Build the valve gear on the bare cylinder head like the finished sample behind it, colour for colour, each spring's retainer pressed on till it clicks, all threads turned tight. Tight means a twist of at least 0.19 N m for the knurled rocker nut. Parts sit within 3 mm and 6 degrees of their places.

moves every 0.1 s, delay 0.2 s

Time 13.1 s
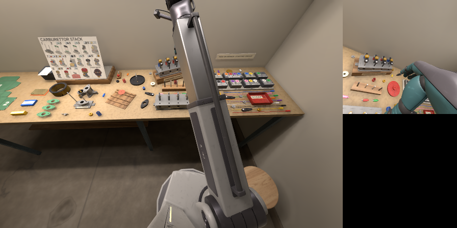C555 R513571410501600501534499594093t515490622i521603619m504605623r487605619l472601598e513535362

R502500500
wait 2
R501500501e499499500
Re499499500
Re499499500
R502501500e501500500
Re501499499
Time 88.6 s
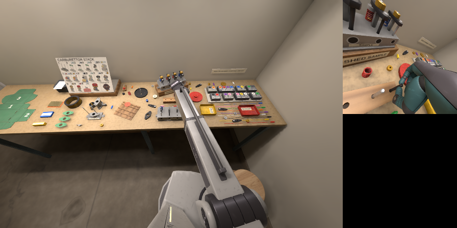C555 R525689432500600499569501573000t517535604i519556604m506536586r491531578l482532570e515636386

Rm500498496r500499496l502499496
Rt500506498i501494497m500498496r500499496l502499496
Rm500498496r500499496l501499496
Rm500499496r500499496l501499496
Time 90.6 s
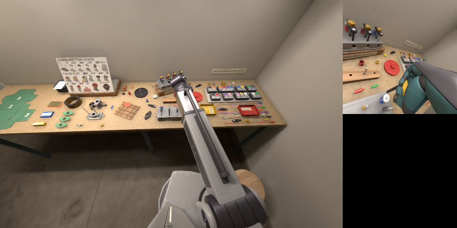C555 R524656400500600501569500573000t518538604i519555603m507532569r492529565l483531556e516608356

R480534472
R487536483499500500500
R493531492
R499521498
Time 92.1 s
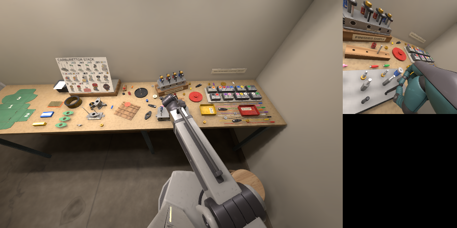C555 R513675383500600500569500573000t518538604i519555603m507532569r492529565l483531556e507624337

R501503500
R501503501
R501502501
R501502501
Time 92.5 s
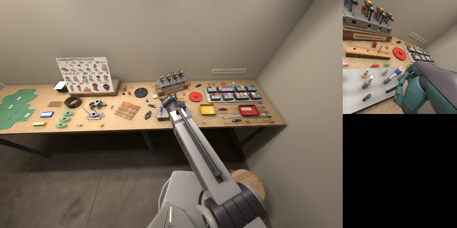C555 R513677382500600500569500573000t518538604i519555603m507532569r492529565l483531556e507625337

R501503501
R502504501
R502504501
R502504501499500501500
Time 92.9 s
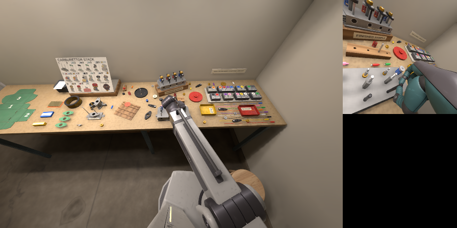C555 R513678382500600500569500573000t518538604i519555603m507532569r492529565l483531556e507626337

R502505501
R501505501499500501500
R501505501
R502505501499500501500
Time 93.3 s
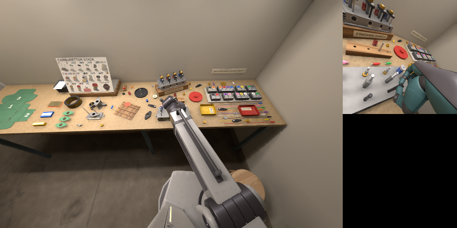C555 R513680383499600499569501573000t518538604i519555603m507532569r492529565l483531556e507627337

R502505501
R502504501
R502504500
R501505500
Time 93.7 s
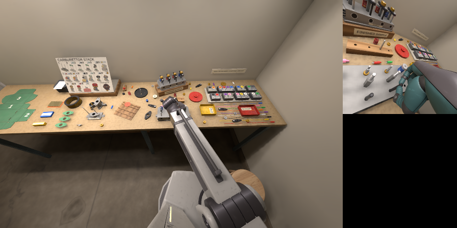C555 R513682383498600498569503573000t518538604i519555603m507532569r492529565l483531556e508629338

R501505501
R501505501
R501505500
R501504500
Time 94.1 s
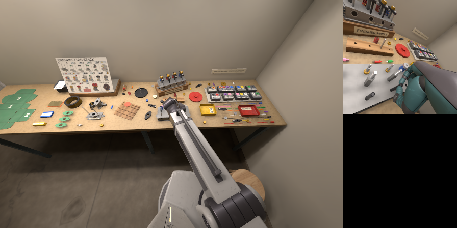C555 R513684383498600498569503573000t518538604i519555603m507532569r492529565l483531556e508631338

R501504501
R502504501
R502503501
R501501500
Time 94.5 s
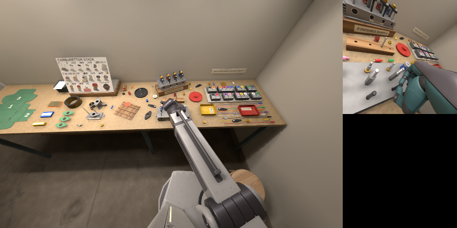C555 R513687383498600498569503573000t518538604i519555603m507532569r492529565l483531556e508632338

hold
hold
R501500501500499500500i501495497r500500498
Rt500502499i500498499r500500499
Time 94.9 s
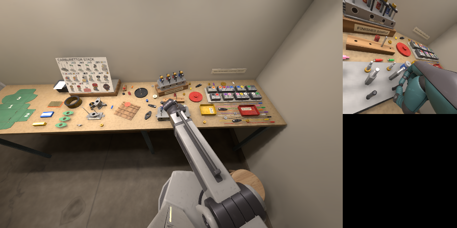C555 R513687383498600498569503573000t518538604i519555603m507532569r492529565l483531556e508633338

Rt500499500i500501500r500500501
R501499500r499500500
R501495500t500499500r500500499
R501490501t500499500i500501500r500500499
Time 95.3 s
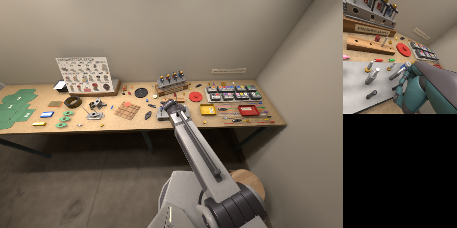C555 R513687383498600498568502573000t518537604i519557604m507532569r492529566l483531557e508633338

R502480501t500497499i500502500
R502473500t500493501i499507501m500500504r500500502l500500502
R501481500t500494500m500501510r499501505l499500506
Rt500498500m500501511r499501505l500499507
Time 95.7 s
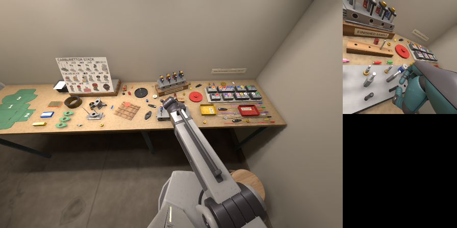C555 R513681383498600498568502573000t518534604i519559604m507532570r492529566l483531557e508629338

Rm500502510l499501508
Rm500501504r500501503l500501504
Rt500501500m500501503r500501503
Rm500501503r500501503l500501502
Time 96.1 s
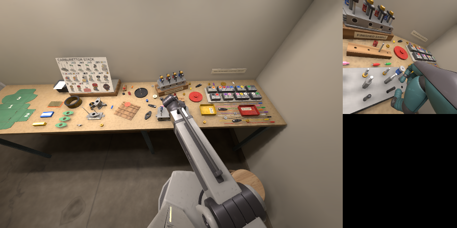C555 R513678383498600498568502573003t518531604i518564605m507533581r491530572l483531563e508625338

Rr500501503l500501502
Rm499501502r500501503l500501502
R502497501500501500500t500497500i499503500m499501502l500500504
R503491501t500493501i499506500m500501502l500500504
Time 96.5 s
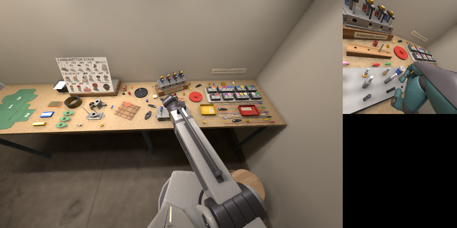C555 R513678383498600498568502573003t518531604i518564605m507535585r491531576l482532567e508625338

R509489501500503500500t499491501i498509500m500501501r500500501
R521491502500508500500t499490501i499510500
R534494504500513500500t499494501i499507500
R545498505500517500500
